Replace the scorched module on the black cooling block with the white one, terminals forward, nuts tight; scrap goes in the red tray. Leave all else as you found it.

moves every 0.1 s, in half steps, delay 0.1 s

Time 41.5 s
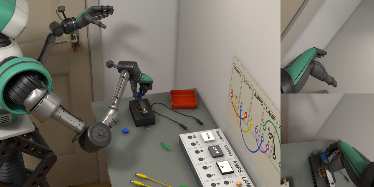C535 R495783664501600500552499585029t515527624i524573626m506569626r490540566l479539560e458763566 L462716709598508480479528406096t515512623i521394624m504394625r487393622l472396602e366788668

R485502534i500493499
R515500539i500499500m500492497
R531498519i500502500m500497499
R534500491i500502500
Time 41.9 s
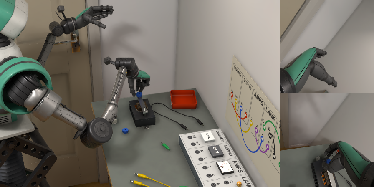C535 R494783670500600500552500585024t515527624i524565625m506566625r490540566l479539560e459763572 L462716709598508480479528406096t515512623i521394624m504394625r487393622l472396602e366788668

R537500478m500501501
R539500475t495504500
R515500466t496508499
R485500461
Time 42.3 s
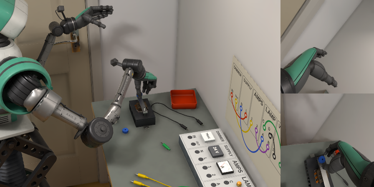C535 R501783666500600500552500585027t515525625i524567625m506567625r490540566l479539560e460761570 L462716709598508480479528406096t515512623i521394624m504394625r487393622l472396602e366788668

R467500480t500501500
R464498508t501499500
R456500522
R460500523i499491499
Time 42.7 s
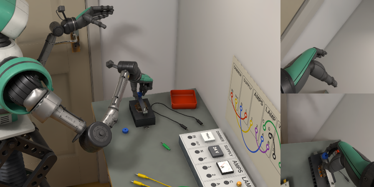C535 R495783664501600501552499585029t515527624i525573626m506569626r490540566l479539560e459763566 L462716709598508480479528406096t515512623i521394624m504394625r487393622l472396602e366788668

R483502532
R513500540i500499500m500492498
R533500520i500501500
R536500492m500499500
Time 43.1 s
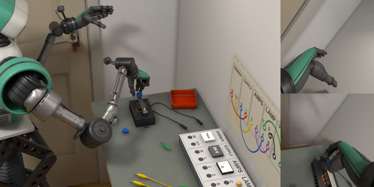C535 R493783670500600500552500585025t515527624i524566625m506567625r490540566l479539560e459763572 L462716709598508480479528406096t515512623i521394624m504394625r487393622l472396602e366788668

R539500479m500501500
R538500476t496504499
R514500465t497508499
R483500460
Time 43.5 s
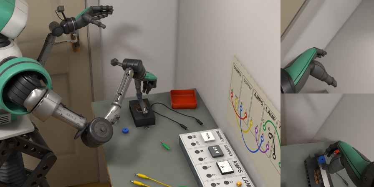C535 R501783666500600500552500585027t515525624i524567625m506567625r490540566l479539560e460762571 L462716709598508480479528406096t515512623i521394624m504394625r487393622l472396602e366788668

R467500480t500501500
R463498509
R456500522
R460500523i499491499
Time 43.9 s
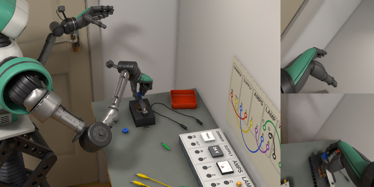C535 R495783664501600500552499585029t515527624i524573626m506570626r490540566l479539560e459763566 L462716709598508480479528406096t515512623i521394624m504394625r487393622l472396602e366788668

R482502534i499493499m500494499
R513500540i500499500m500492499
R533498520m500497499
R536500492i500502500m500500499
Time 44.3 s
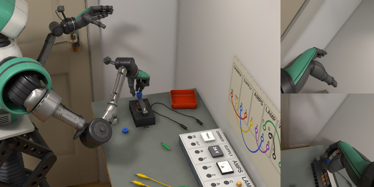C535 R493783670500600500552500585024t515527624i523565625m506566625r490540566l479539560e459763572 L461716709598508480479528406096t515512623i521394624m504394625r487393622l472396602e366788668

R540500477m500501500
R539500475i500501500
R515500466t495508499
R485502461t499504499
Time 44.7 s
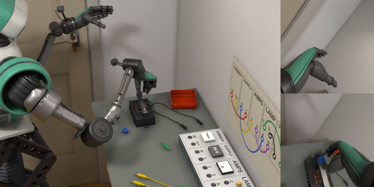C535 R501783666500600500552500585027t515525624i523567625m506567625r490540566l479539560e460762571 L462716709598508480479528406096t515512623i521394624m504394625r487393622l472396602e366788668

R473500489t500501500
R475498523
R483498530
Ri500497499
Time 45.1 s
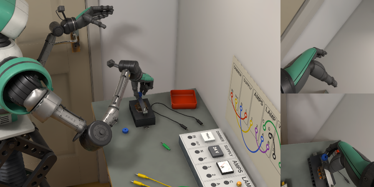C535 R496783665500600500552500585026t514527624i524568625m506567625r490540566l479539560e459763568 L462716709598508480479528406096t515512623i521394624m504394625r487393622l472396602e366788668

Ri500499500
hold
R500500497
R493502490
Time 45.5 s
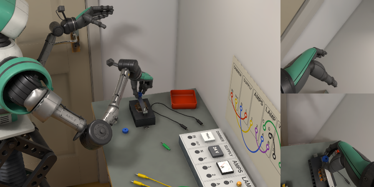C535 R496783666500600500552500585025t514527624i524567625m506567625r490540566l479539560e459763569 L462716709598508480479528406096t515512623i521394624m504394625r487393622l472396602e366788668

R486502485
R475500493
R467502510
R485502529m500493498
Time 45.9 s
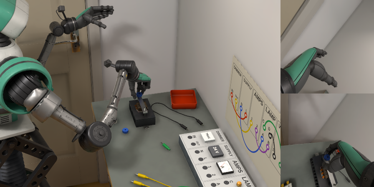C535 R493783665501600501552499585029t514527624i524568626m506574627r490540566l479539560e458763567 L462716709598508480479527406096t515512623i521394624m504394625r487393622l472396602e366788668

R514502538m500492498
R533498520t501500500
R536500492m500500501
R537498478
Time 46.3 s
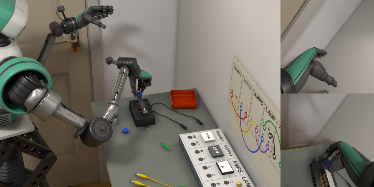C535 R495783670500600500552500585027t518525625i524567625m506565625r490540566l479539560e459763573 L462716709598508480479527406096t515512623i521394624m504394625r487393622l472396602e366788668

R537498475t496504499m500501500
R515500466t496508499m500501500
R485502461e495498454
R467500480t500501500
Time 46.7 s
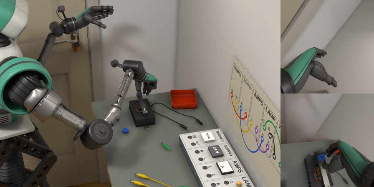C535 R500783663500600500552500585025t515527624i524567625m506567625r490540566l479539560e459762569 L462716709598508480479527406096t515512623i521394624m504394625r487393622l472396602e366788668

R464498508t500499500
R456500522
R460500523i500491499
R483500532i499493498m500494498
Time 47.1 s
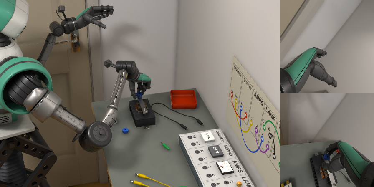C535 R493783665501600500552499585030t514527624i524569626m506574627r490540566l479539560e459763566 L462716709598508480479527406096t515512623i521394624m504394625r487393622l472396602e366788668

R514500541i500499500m500492498
R533500520
R534500491m500499500
R538498476i500501500m500501500
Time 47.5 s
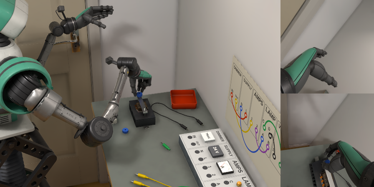C535 R495783670500600500552500585026t518525625i524566626m506566625r490540566l479539560e459762573 L462716709598508480479527406096t515512623i521394624m504394625r487393622l472396602e366788668

R539498475
R515500466t497507499
R483500460
R466500479t500501500
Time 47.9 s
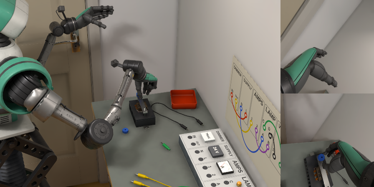C535 R500783663500600500552500585026t514526624i524567625m506567625r490540566l479539560e460761568 L462716709598508480479527406096t515512623i521394624m504394625r487393622l472396602e366788668

R463498509
R457500523i500494499
R460500523i499490498
R483502532i499493499
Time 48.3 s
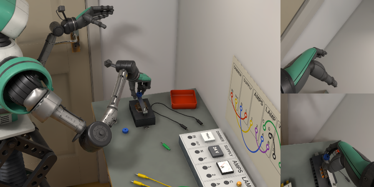C535 R493783665501600501552499585029t514527624i524569626m506574626r490540566l479539560e458763566 L462716709598508480479527406096t515512623i521394624m504394625r487393622l472396602e366788668

R513502540i500499500m500492498
R533498520i500501500
R536500492i500502500m500499500
R539500479m500501501
